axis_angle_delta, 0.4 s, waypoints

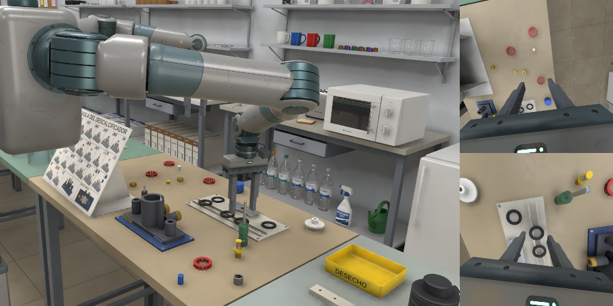R 588 -177 62, -1 -1 -100, -96 29 1, 58. L 738 255 262, 0 0 -100, 100 -2 0, 62. Base. Camera -276 -1027 590, 66 70 -28, 74 -67 5

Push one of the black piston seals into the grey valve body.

right position: -0.1 0.1 -3.6; rotation: 0.46 -0.86 -0.21 0.5
left position: -0.1 -0.1 0.1; rotation: 0.04 -0.01 -1.00 0.1
base: 0.0 0.0 0.0
